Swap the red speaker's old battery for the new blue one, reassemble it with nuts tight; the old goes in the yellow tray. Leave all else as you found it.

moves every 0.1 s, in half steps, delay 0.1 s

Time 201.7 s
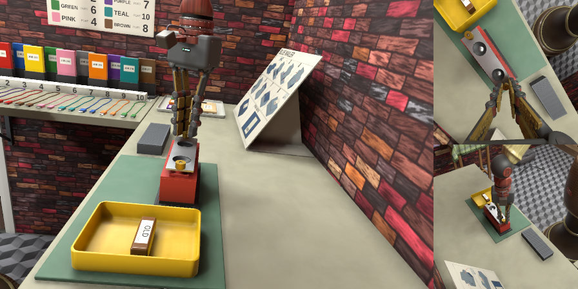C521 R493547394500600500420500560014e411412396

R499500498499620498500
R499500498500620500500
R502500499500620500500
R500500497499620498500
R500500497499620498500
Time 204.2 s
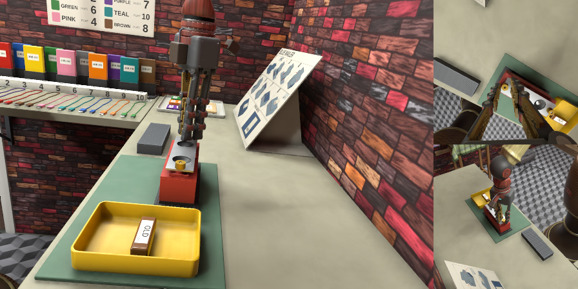C521 R493548394499600500564500423024e411413396

R499496498502382499500
R498498497502380499500
R497498500500380500500
R497496500500382500500
R497496500500382500500
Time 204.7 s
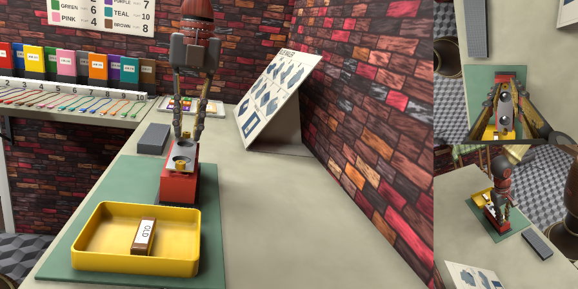C521 R493548394500600500598500518024e411413396

R496496498500382500500
R496496498500382500500
R497496500502380499500
R497496500502380499500
R499498498500382500500
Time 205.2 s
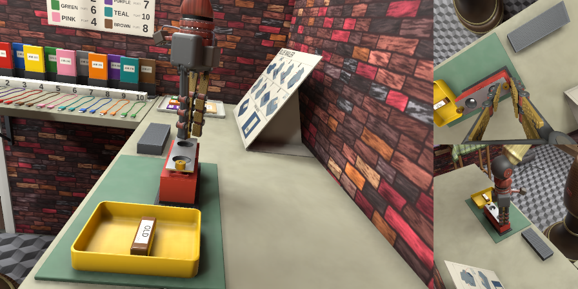C521 R493548394500600500534500594024e410412396

R499496498500382500500
R497496500500382500500
R497496500500382500500
R497496500500382500500
R497498500500380500500
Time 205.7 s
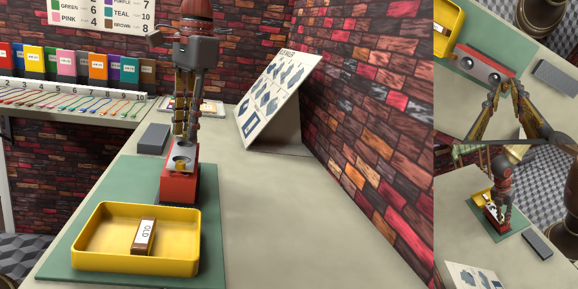C521 R493548394500600500436500577024e411412396

R496496498502380499500
R496496498502382499500
R498496497500382500500
R497496500500382500500
R498496501500380500500
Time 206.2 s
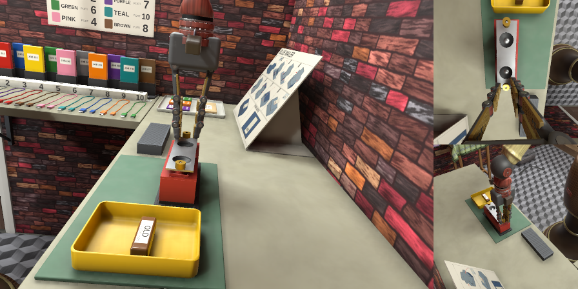C521 R493548394500600500402500483024e411412396

R497496500502380499482
R497496500502382499500
R496496498500390500500
R499496498500428500500
R497498500500470500500
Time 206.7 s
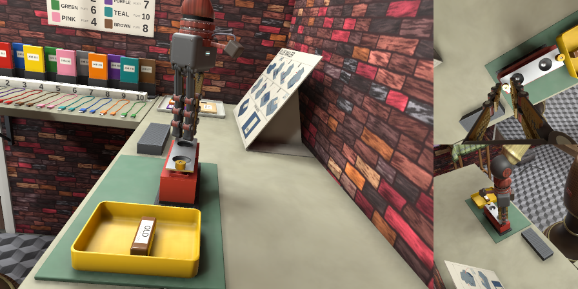C521 R493548394500600500464500407019e411413396

hold
hold
hold
hold
R498496497500548500500
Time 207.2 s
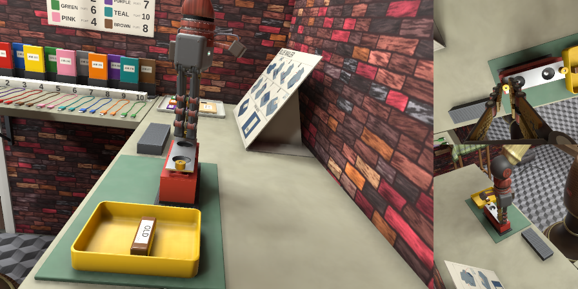C521 R493548394499600500477500403014e411413396

R498498497500594500500
R498498497500616500500
R496496498500618500500
R497496500500618500500
R497498500498618501500
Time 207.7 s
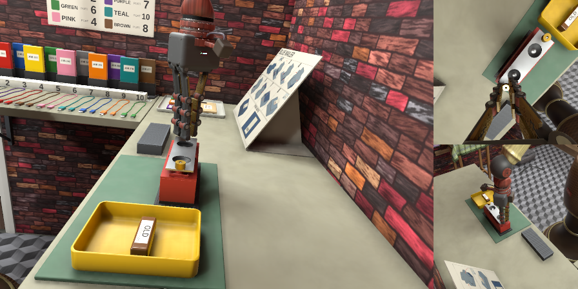C521 R493548394500600501418500442014e411413395

R497496500498618501500
R498496501500620500500
R500498500500620500500
R500498500500620500500
R500498500500618500500
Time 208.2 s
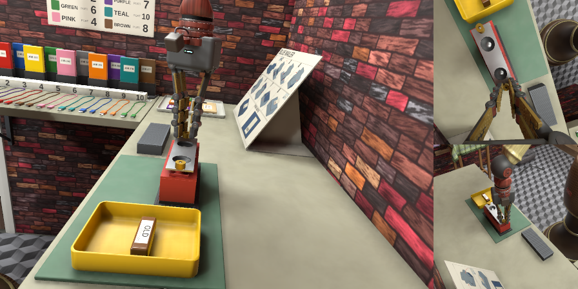C521 R493548394500600500409500542014e411413396

R500498500499618498500
R500498500499618498500
R500498500499620498500
R499498498502620499500
R500498497502620499500
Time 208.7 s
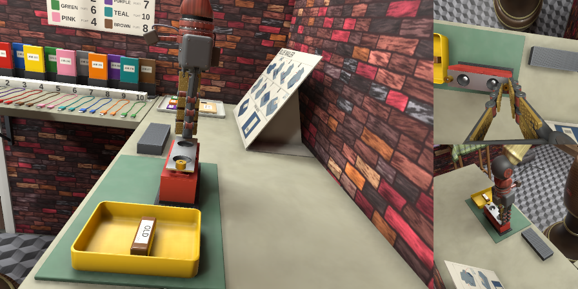C521 R493548394500600499491501600014e411413396

R500498497499618498500
R500498497499618498500
R500498497499618498500
R500498497500620497500
R499498496499620498500
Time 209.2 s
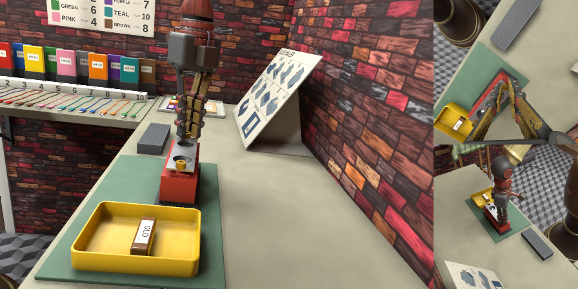C521 R493548394499600499582501558014e411413396

R499498496499620498500
R499498496499618498500
R499498496499618498500
R499498496500620500500
R499498496500620500500
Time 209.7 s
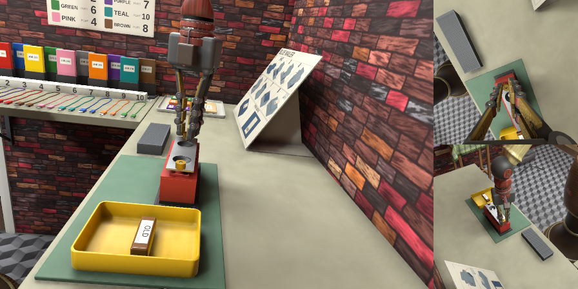C521 R493548394499600500591500458014e411413396

R499496496500618500500
R499496496497610500510
R498496497497572500500
R498496497500530500500
R498496497500506500500
